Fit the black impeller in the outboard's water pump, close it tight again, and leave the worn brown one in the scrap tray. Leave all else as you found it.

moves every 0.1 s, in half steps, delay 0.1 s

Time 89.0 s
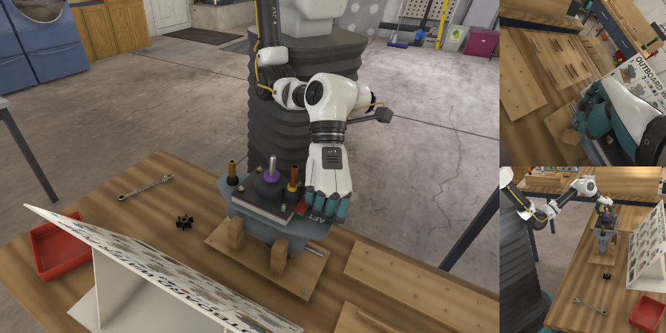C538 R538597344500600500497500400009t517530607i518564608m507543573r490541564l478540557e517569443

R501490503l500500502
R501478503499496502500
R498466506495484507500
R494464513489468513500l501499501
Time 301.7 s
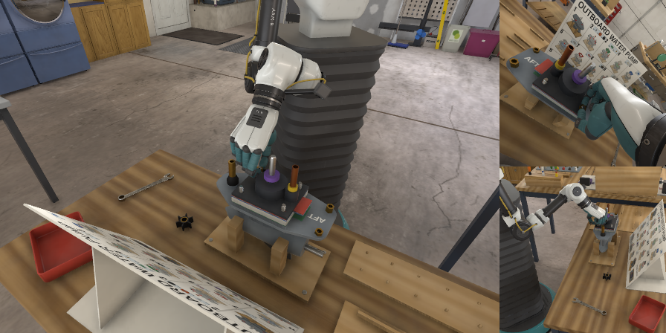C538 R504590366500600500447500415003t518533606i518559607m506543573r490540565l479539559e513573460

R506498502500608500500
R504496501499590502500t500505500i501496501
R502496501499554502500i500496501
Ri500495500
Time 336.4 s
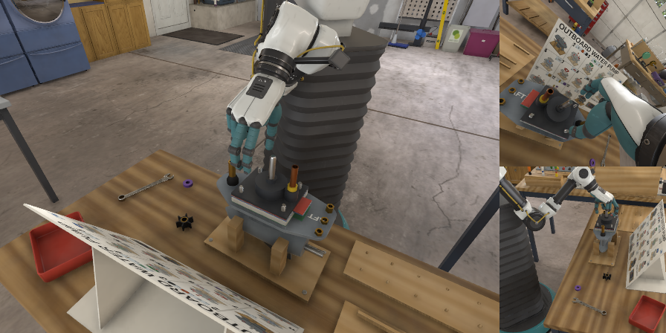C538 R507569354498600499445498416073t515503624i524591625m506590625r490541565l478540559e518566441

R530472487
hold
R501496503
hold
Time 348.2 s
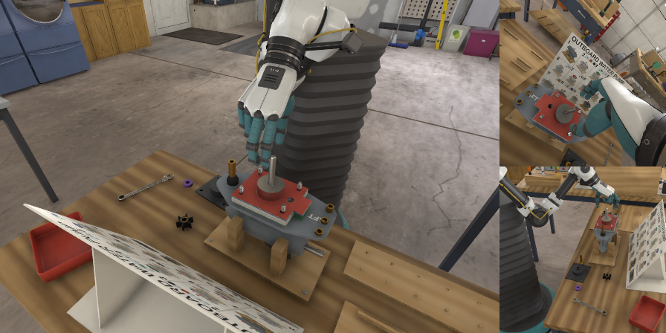C538 R510566353500600500455500411065t515507625i523587625m506587625r490540566l478539559e518565439

hold
hold
hold
hold
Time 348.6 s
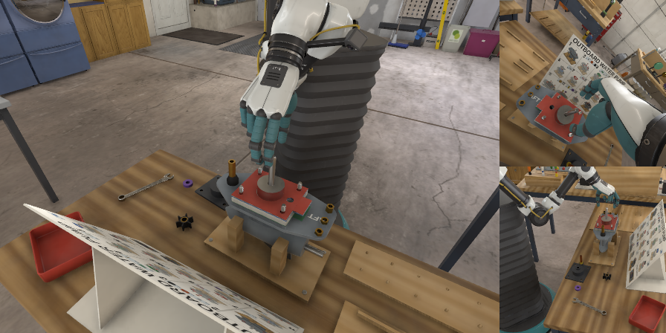C538 R510565353500600500455500411065t515507625i523587625m506587625r490540566l478539559e518564439

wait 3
R501516503
R501538503
R503562503
R503570503
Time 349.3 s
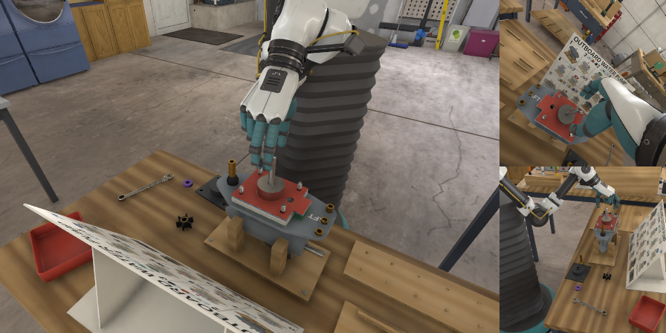C538 R510570353500600500455500411065t515507625i523587625m506587625r490540566l478539559e518566442

R501570503
R501562503
R502548501
R504532501
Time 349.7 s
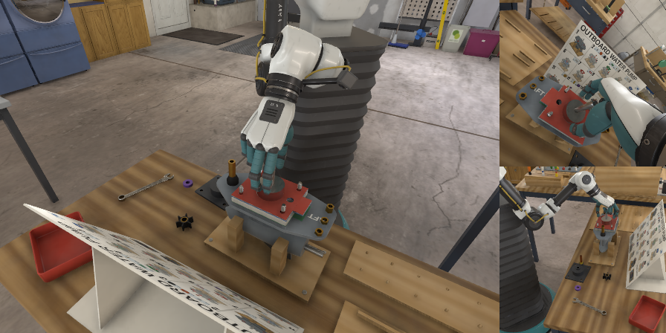C538 R510583353500600500455500411065t515507625i523587625m506587625r490540566l478539559e517569447

R502516501
R501504503t500504500i500495500m500495500
hold
Rt500504500i500495500m500495500
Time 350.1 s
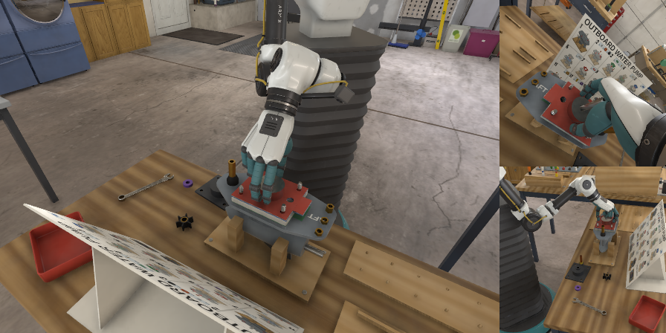C538 R510587353500600500455500411060t515509625i523584625m506584625r490540566l478539559e517569449

Rt500504500i500495500m500495500
Rt500504500i500495500m500495500
Rt500504500i500495500m500495500
Rt500504500i501500500m500499500
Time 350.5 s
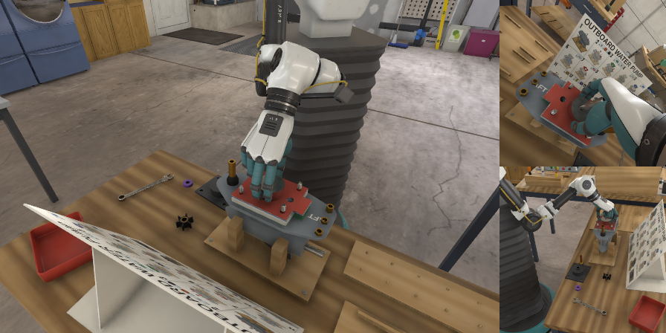C538 R510587353500600500455500411051t515513625i523579625m506579625r490540566l478539559e517569449

Ri500498500m500498500
Rt500512498i499494499m500494498r500500498l501500499
Rt501519497i499490499m500490498r500500497l501500497
Rt501521496i499489498m500489497r500500497
Rt502522496i499487498m500488497r500500497l501500497
Rr500500497
Rr500500497l500500498
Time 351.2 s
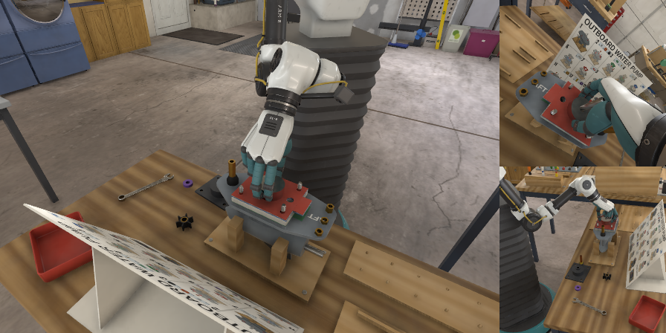C538 R510587353500600500455500411047t515516624i524577625m506577625r490540562l479539556e517569449

Rr500500497l500500498
hold
R501488503r500501497l500501498
R501472503
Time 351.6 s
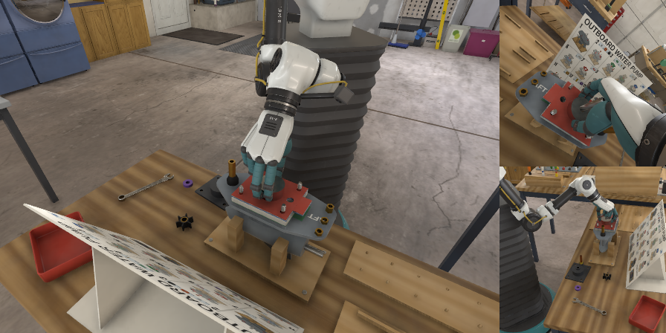C538 R510587353500600500455500411046t515516624i524577625m506577625r491540559l479540553e517569448

R501456503
R504444501r499501499l500501499
R503436503
R503422503
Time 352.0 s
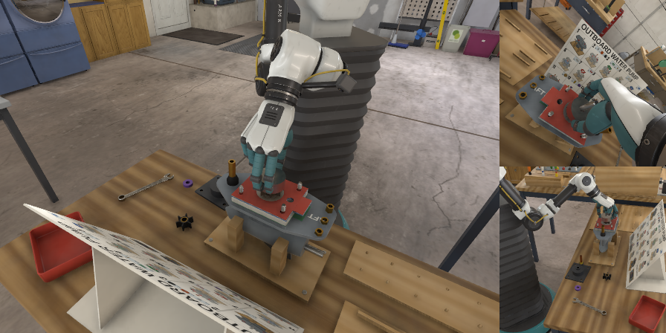C538 R510581353500600500455500411046t515516624i524577625m506577625r490541557l479541552e517568446

R501416503r500502499
R502416501
R503436503
R503462503
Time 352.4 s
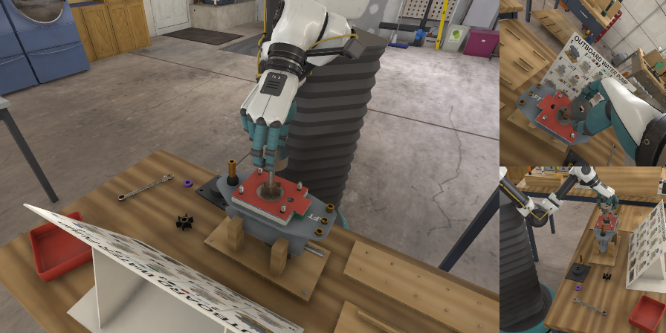C538 R510565353500600500455500411046t515515624i524577625m506577625r490543556l478541551e518564438

hold
hold
hold
R476500502497506501500
R448506503497510501500
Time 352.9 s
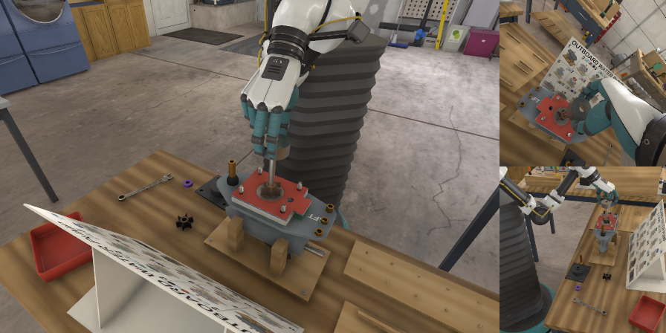C538 R510563353500600500455500411046t515515624i524577625m506577625r490543556l478541551e518564437

R415522507497516503500
R399538512497516501500
R392558518499516502500
R397568524499516502500
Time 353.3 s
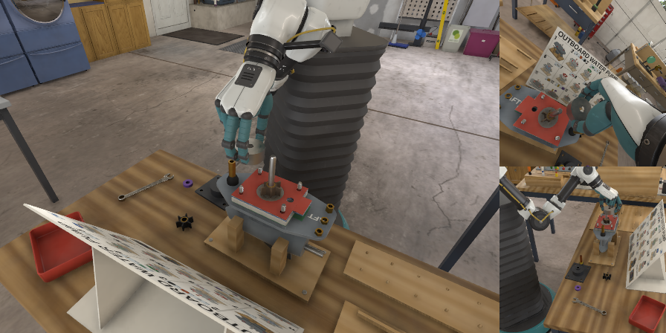C538 R494568354499600498446498416046t516515624i524577625m506577625r490543556l478541551e498564444

R405578531501514503500
R410584534501512503500
R416588541
R423590545502504501500
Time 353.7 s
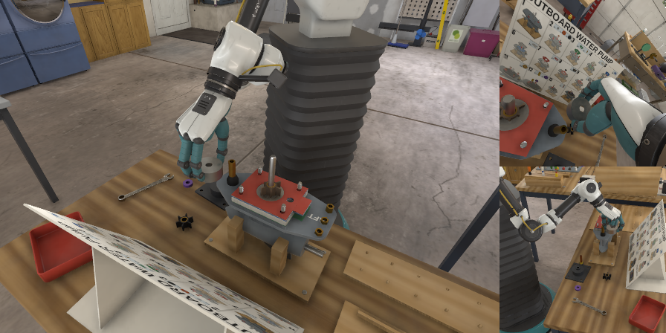C538 R476584359498600500439498420046t516515624i524577625m506577625r490543556l478541551e480562457

R427594551
R430594554
R433594559502498501500
R435590564502496501500
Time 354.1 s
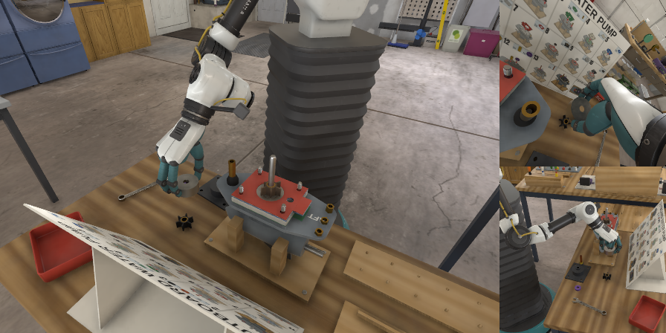C538 R461602369498600501439499421046t516515624i524577625m506577625r490543556l478541551e467557470

R435588571502492501500
R437584573500490500500
R442574569499490497500
R454564560499490497500
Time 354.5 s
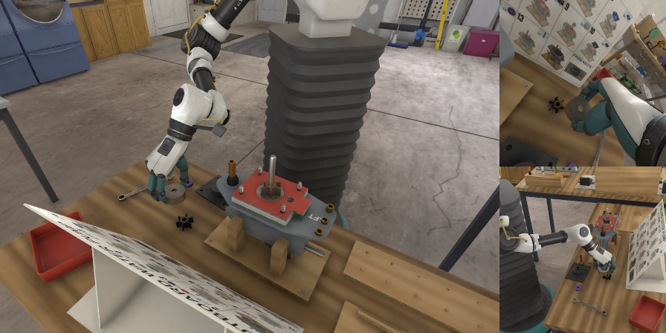C538 R449620382498600501443500418046t515516624i524577625m506575625r490543556l478541551e460551482

R472552539499490497500
R486546523499494497500m500493498
R497536508
R502526501
